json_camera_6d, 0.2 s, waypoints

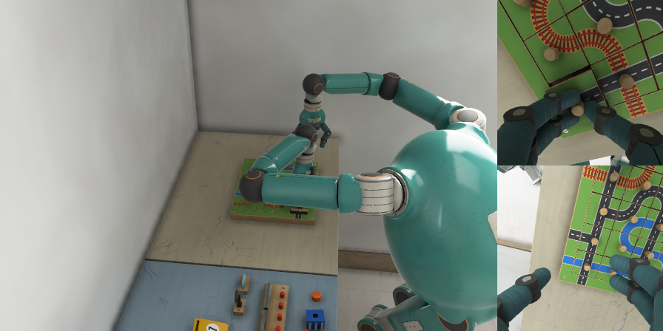R 220 -72 1957, 3 83 56, -99 12 -11, 60, tips 0 -39 145, 12 38 146, -12 38 146. L 175 114 1871, -3 90 44, 61 -33 72, 3, tips 0 12 146, 12 -8 147, -12 -8 146. Base. Camera 1199, -2 -83 -56
{"right": {"position": [0.220, -0.072, 1.957], "rotation": [0.160, 0.551, -0.819, -0.987, 0.115, -0.115], "gripper": 0.060, "thumb": [0.000, -0.039, 0.145], "index": [0.012, 0.038, 0.146], "middle": [-0.012, 0.038, 0.146]}, "left": {"position": [0.175, 0.114, 1.871], "rotation": [-0.794, -0.287, 0.536, 0.607, -0.334, 0.721], "gripper": 0.003, "thumb": [0.000, 0.012, 0.146], "index": [0.012, -0.008, 0.147], "middle": [-0.012, -0.008, 0.146]}, "base": [0.000, 0.000, 0.000]}

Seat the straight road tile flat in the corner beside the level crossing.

{"right": {"position": [0.220, -0.072, 1.957], "rotation": [0.160, 0.551, -0.819, -0.987, 0.116, -0.114], "gripper": 0.060, "thumb": [0.000, -0.039, 0.145], "index": [0.012, 0.038, 0.146], "middle": [-0.012, 0.038, 0.146]}, "left": {"position": [0.172, 0.117, 1.869], "rotation": [-0.808, -0.304, 0.504, 0.588, -0.448, 0.673], "gripper": 0.000, "thumb": [0.000, 0.009, 0.145], "index": [0.012, -0.006, 0.146], "middle": [-0.012, -0.006, 0.146]}, "base": [0.000, 0.000, 0.000]}
